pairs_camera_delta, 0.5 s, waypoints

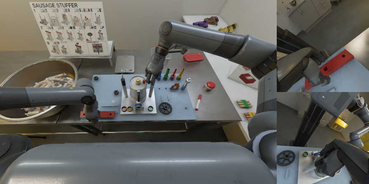R 85 -70 547, 0 52 85, -60 69 -42, 32, tips 17 22 124, 26 71 125, 6 71 125, -13 41 63. L -265 131 616, -1 26 97, -1 -97 26, 50, tips 17 -13 124, 27 -80 125, 6 -80 124, -13 -40 66. Base. Head 0 58. Camera 655, 0 -52 -85

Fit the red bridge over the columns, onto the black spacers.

R: position x=+0 y=-6 z=-9 grip=-1 thumb thumb_x=+0 thumb_y=+0 thumb_z=+0 index index_x=+0 index_y=+1 index_z=+0 middle middle_x=+0 middle_y=+0 middle_z=+0 ring ring_x=+0 ring_y=-1 ring_z=+3 | L: position x=-1 y=+13 z=+22 rotation rx=+0.0 ry=+0.4 rz=-0.3 grip=-12 thumb thumb_x=+0 thumb_y=-7 thumb_z=+0 index index_x=+0 index_y=+8 index_z=+0 middle middle_x=+0 middle_y=+2 middle_z=+0 ring ring_x=+0 ring_y=+0 ring_z=+0 | base forward=+0 left=+0 turn_left=+0.0
